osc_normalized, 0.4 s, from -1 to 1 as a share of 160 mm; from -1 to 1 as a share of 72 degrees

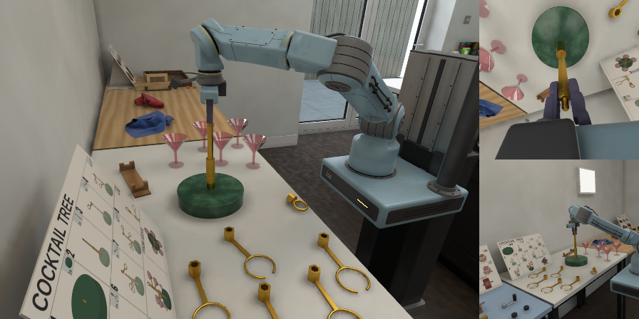R 609 -36 261, 1 1 -100, 25 97 1, 14. Camera 797 760 524, -30 -85 -43, -95 31 3

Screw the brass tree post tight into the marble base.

[-0.025, 0.024, -0.001, 0.005, 0.010, -0.692, 1.00]
